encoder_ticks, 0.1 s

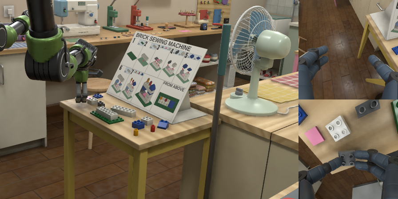R joints -42 8 82 25 -48 146, 439 162 804, 4 12 -99, -39 -91 -13, 21, tips 0 -19 129, 12 19 130, -12 19 130. L joints 44 7 91 55 -107 21, 538 421 905, 74 -14 -66, -29 -95 -13, 83, tips 0 51 145, 12 -49 147, -12 -49 147. Torso joints 678. Base. Camera -342 -1149 1323, 62 72 -32, 77 -64 6
1567,2140,2982,2327,1499,3712,21,0,-19,129,12,19,130,-12,19,130,2545,2131,3078,2670,829,2283,83,0,51,145,12,-49,147,-12,-49,147,678,0,0,2048

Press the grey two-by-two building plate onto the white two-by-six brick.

1604,2054,3079,2447,1581,3627,7,0,-12,125,12,14,128,-12,13,128,2545,2132,3077,2670,829,2283,84,0,51,145,12,-50,147,-12,-50,147,678,0,0,2048
